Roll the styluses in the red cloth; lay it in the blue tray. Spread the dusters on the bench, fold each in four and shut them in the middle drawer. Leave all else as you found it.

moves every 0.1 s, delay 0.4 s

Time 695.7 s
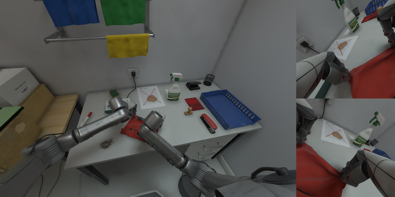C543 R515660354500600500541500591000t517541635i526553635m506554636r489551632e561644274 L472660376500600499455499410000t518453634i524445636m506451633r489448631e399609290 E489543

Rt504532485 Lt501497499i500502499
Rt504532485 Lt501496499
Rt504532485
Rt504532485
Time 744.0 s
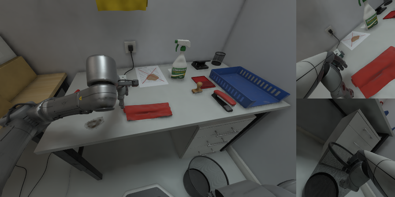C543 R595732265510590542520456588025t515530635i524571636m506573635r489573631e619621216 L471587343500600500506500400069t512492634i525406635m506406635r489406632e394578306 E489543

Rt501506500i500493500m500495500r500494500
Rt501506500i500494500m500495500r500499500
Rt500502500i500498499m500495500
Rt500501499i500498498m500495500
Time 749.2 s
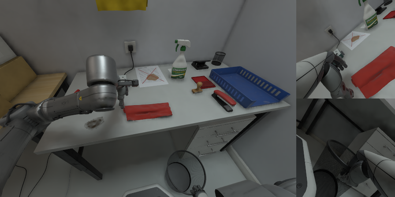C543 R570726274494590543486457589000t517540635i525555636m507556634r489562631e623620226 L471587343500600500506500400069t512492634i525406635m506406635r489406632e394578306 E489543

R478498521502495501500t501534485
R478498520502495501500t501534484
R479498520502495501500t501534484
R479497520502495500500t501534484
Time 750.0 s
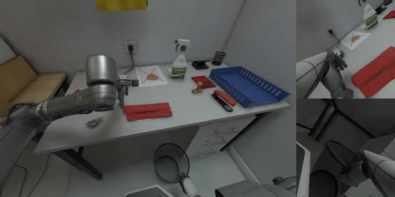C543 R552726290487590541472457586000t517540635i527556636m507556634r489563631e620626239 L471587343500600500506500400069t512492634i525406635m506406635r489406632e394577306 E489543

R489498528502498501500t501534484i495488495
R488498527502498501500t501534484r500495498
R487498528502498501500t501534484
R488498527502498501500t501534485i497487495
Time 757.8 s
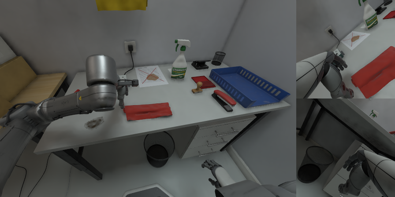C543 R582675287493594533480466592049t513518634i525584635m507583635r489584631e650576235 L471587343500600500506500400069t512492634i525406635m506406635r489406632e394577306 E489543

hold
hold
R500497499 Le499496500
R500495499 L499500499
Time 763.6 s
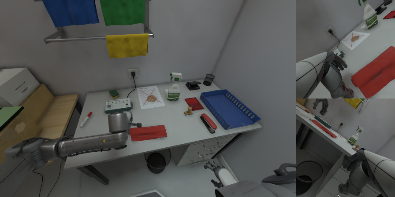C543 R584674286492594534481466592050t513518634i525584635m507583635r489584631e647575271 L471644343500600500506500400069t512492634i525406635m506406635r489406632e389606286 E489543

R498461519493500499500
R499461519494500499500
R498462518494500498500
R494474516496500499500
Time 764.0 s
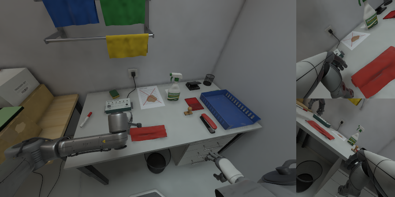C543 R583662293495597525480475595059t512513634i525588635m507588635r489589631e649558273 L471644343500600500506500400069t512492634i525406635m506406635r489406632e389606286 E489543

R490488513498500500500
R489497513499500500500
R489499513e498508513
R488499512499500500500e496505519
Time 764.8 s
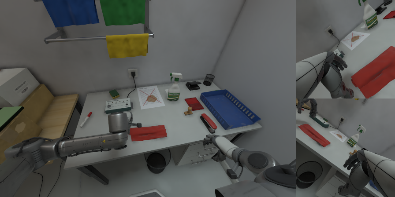C543 R579644306498599512480488597059t512513634i525588635m507588635r489589631e648537271 L471644343500600500506500400069t512492634i525406635m506406635r489406632e389606286 E489543

R481499522498500499500e483500538
R475498528497500499500e479500541
R469497534497500498500e477504542
R466496537497500498500e479508536
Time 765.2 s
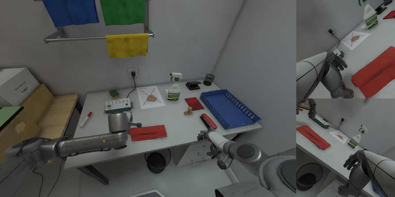C543 R573643313497599510480490597059t512513634i525588635m507588635r489589631e644537284 L471644342500600500506500400069t512492634i525406635m506406635r489406632e389606286 E489543

R465497537497500499500e482514529
R466497537497500499500e483513527
R465499535498500500500e475510532
R462504528499499500500
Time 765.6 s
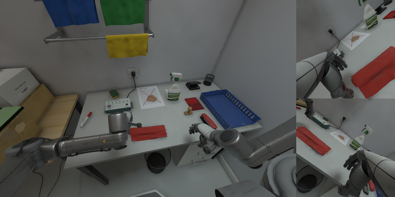C543 R564643324499600505480495598059t512513634i525588635m507588635r489589631e636537299 L471644342500600500506500400069t512492634i525406635m506406635r489406632e389606286 E489543

R460509522
R460512517501498500500
R460513516501498500500
R459513516501498500500e460515531
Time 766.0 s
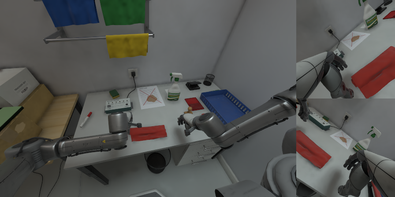C543 R550643339500600500480500598059t512513634i525588635m507588635r489589631e628541312 L471644342500600500506500400069t512492634i525406635m506406635r489406632e389606286 E489543

R464511514
R478505509
R492501502
hold
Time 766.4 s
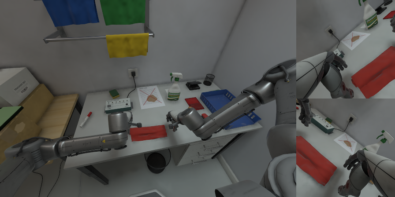C543 R534647347500600499477501597059t512513634i525588635m507588635r489589631e613547325 L471643342500600500506500400069t512492634i525406635m506406635r489406632e390605286 E489543

hold
hold
R500502500t500502500i500499500r500499500 L500506502m500501500
R500505500500501500500t501505500i500496500m500496500r500496500 L500512504t501497500i500504500m500504500r500504500
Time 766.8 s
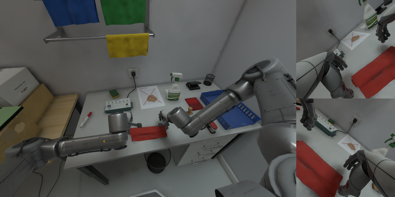C543 R525651351501600500477500597059t512513634i525588635m507588635r489589631e604551332 L471644342500600500506500400069t512492634i525406635m506406635r489406632e390606286 E489543

R500507500500502500500t501506500i500495500m500495500r500495500 L501516505t501493500i500508500m500508500r500507500
R499507501500503500500t501505500i500495500r500495500 L502516505t502490500i500510500m500510500r500510500
R499507501500503500500t500499500i500500501m500499500r500496500 L502516504t502489500i500510500m500510500r500510500
R499507500500503500500t500506499i500497500m500499500 L501516504t500494500i500504500m500502500r500506500
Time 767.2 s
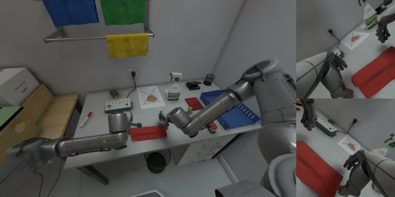C543 R525651351500600500477500597059t512513634i525588635m507588635r489589631e604551332 L471644342500600500506500400069t512492634i525406635m506406635r489406632e390606286 E489543

R499507500t500501500i500499500 L500516505t500502500m500501500r500501500
R499506500501502500500t500502500i500498499 L501515505t500501500i500502500m500502500r500502500e504502500
R500507500t500507499i500494499m500497500 L501512503t500498500m500501500
R500509499500501500500t500500501i500499500m500498500e495506502 L500510501t501486498i499508499m500503499
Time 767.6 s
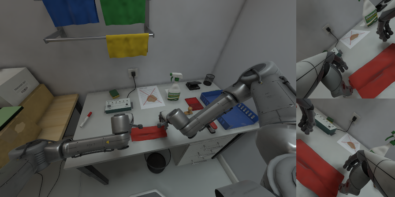C543 R525654352500600500480500598048t513519634i525583635m507584635r489583631e603554332 L472651345500600500506500400049t513482634i525417636m506417635r489416632e391608285 E489543

R500510499t500504500i500498500m500499500e495506502 L500510498t500499500i500501500m500501500
R499510499t499496501i500503501e495507502 L499510498500499500500t500501500
R500510499 L499510499
R500509499 L500509499
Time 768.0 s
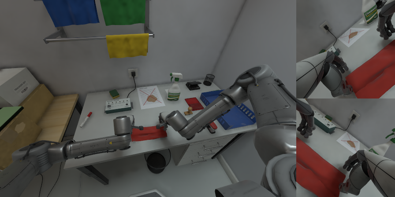C543 R525658352500600500483500599043t514522634i525581635m507583635r489582631e602557333 L472658347500600500506500400045t513481634i525420636m506419635r489419632e393610284 E489543

R500505499 L500505499
hold
hold
hold
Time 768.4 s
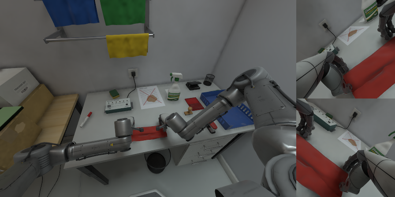C543 R525662353500600500483500599043t514522634i525581636m507581635r489582631e600560333 L472662347500600500507500400041t514478634i525421635m506420635r489420632e393612283 E489543

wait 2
R500500499 L500500499
R500501499 L500501499
R499502499
R499502499 L499500499
R500502499 L499501499
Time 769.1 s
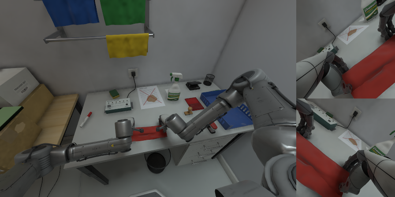C543 R525664352500600500483500599044t514521635i525581636m507581635r489582631e600561333 L472664347500600500507500400041t514478634i525421635m506420635r489420632e394613282 E489543

R500502499
hold
hold
Rt501503500i500497500m500499501r500498500 Lt500499500i500502500m500502500r500503500
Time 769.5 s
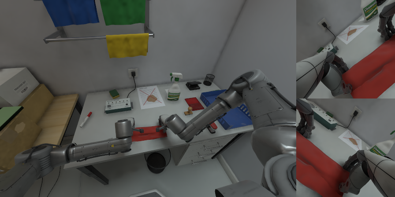C543 R525665352500600500483500599044t514521635i525581636m507581635r489582631e600562333 L472664347500600500507500400041t514478634i525421635m506420635r489420632e394613282 E489543

Rt501506500i500494500m500496501r500495500 L500500499t501496500i500505500m500505500r500506500
Ri500494500m500495500r500495500 L500501499i500505500
R500501499t501506500i500494500m500494500r500495500 L500502499t501496500i500505500m500505500r500506500
Rt501505500i500494500m500494500r500495500 Lt501497500i500505500m500505500r500506500
Rt501506500i500494500m500495500r500495500 L499501500t501497500i500505500m500505500r500506500
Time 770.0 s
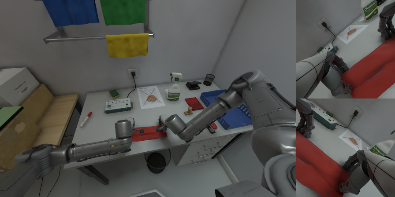C543 R525665353500600500483500599044t514521634i525581636m507581635r489581631e600562333 L472665347500600500507500400041t514478634i525421635m506420635r489421632e394613282 E489543

Rt501506500i500493500m500494500r500495500 Lt501496500i500506500m500505500r500506499
Rt501506500i500493500m500494500r500495500 L499502500i500506500m500505500r500506499
Rt501506500i500493500m500494500r500495500 Lt501496500i500506500m500505500r500506500
Rt501507499i500493499m500494499r500495500 Lt501495500i500506500m500505500
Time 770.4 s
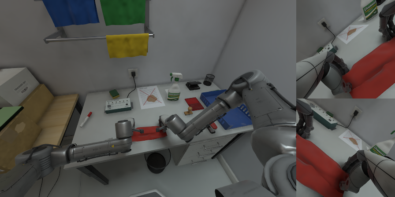C543 R525665353500600499483501599032t514526635i525573636m507575636r489575631e600562333 L473665347500600500507500400031t515474634i525428636m506427635r489428632e394613282 E489543

Rt501507499i500493499m500494499r500495500 Li500506500m500505500r500505500
Rt501507500i500494500m500495500r500495500 Lt501495500i500507500m500505500r500506500
Rt501505500i500495500m500495500r500495500 Lt501494500i500507499m500505500
Rt501506500i500494500m500495500r500495500 Lt501494500i500507499m500505500r500505500
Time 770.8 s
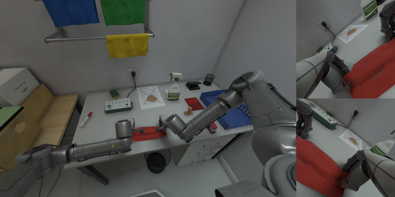C543 R525665353500600499483501599019t515530635i525565636m507567636r489568631e600562334 L472665347500600500507500400022t515472634i525434636m506433635r489436631e394613283 E489543

Rt501508500i500493499m500494500r500495500 Lt501494500i500507499m500505500r500506500
Rt501503499i499493498m500494499r500494500 L499502499t500498500m500506500
Rm500494499r500494500 Lm500506499
R500502499i499498499m500493499r500494500 L499502499i499504499m500507499
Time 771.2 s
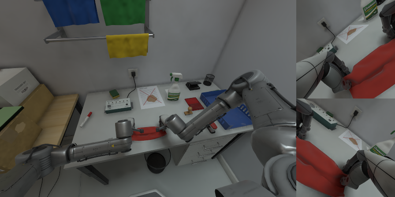C543 R525665353500600500483500599008t516535635i525559636m507561636r489562632e600562334 L472665347500600500507500400012t515468634i525442636m506439636r489442632e394613283 E489543

Rt502519495i498493497m499497498 Lt502484496i497507497m500504497
Rt504531490i497488495m499495496 Lt503472491i496513494m499507495
Rt505539485i496484492m499494495 Lt505463486i495516492m499509494
Rt505537485 L499501499t504465486
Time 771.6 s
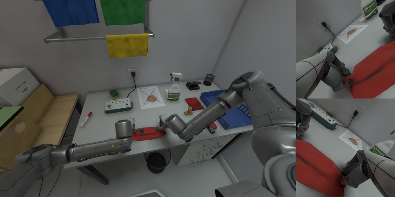C543 R525665353500600500483500599003t516535636i525553635m507556636r489555632e600562334 L472665347500600500507500400007t515468635i526446636m506444637r489448632e394613283 E489543

Rt504535485 Lt504465486
Rt504533485 Lt504466486m500511495
Rt504533485i496480491 Lt504466486
Rt504533485 Lt504466486
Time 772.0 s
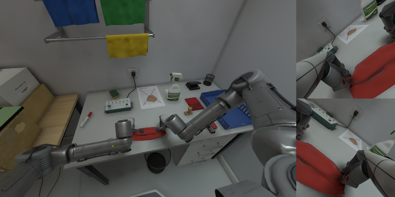C543 R524665353500600500483500599000t516538635i526553635m506553634r489551632e600562334 L472665347500600500507500400003t516466635i525449634m506445635r489448632e394613283 E489543

Rt504533485 Lt504466486
Rt504532486 Lt504466486i494517492
Rt504532486 Lt504466486
Rt504532486 Lt504466486
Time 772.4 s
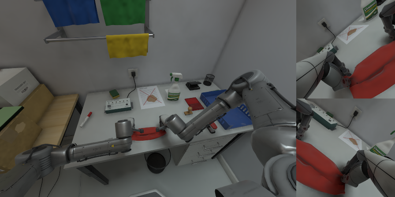C543 R524665353500600500483500599000t517540635i525555636m506554634r489551632e600562334 L472665347500600500507500400003t516465635i526448635m508444636r489448632e394613283 E489543

Rt504532486 Lt504466486m497512494
Rt504532486 Lt504465486
Rt504532486 Lt504465486
Rt504532486 Lt504466486
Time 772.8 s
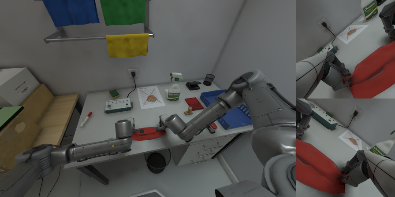C543 R524665353500600500483500599000t517541635i526555636m506554634r489551632e600562334 L472665347500600500507500400002t516465635i525448635m508444636r489448632e394613283 E489543

Rt504532486 Lt504466486
R500501499t504532486 Lt504466486
R500498499t504532486 L499499499t504466486
R500496500t504532486 L500496499t504466486
R499494500t504532486 L500494500t504466486
R499492499t504532486 L501493499t504466486
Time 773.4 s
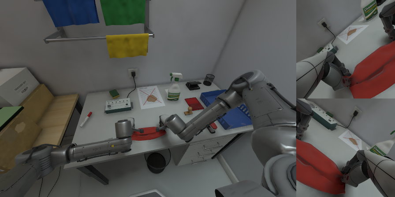C543 R524665353500600500483500599000t517541635i526555636m506554634r489551632e600562334 L473665347500600500507500400002t516464635i525448635m505444636r489448632e394613283 E489543

R499491498t504532486 L500492499t504466486
R499492498t504531486 L500492499t504467486
R499493499t504531486 L500492499t504467486
R499493499t504531486 L501493499t504467486
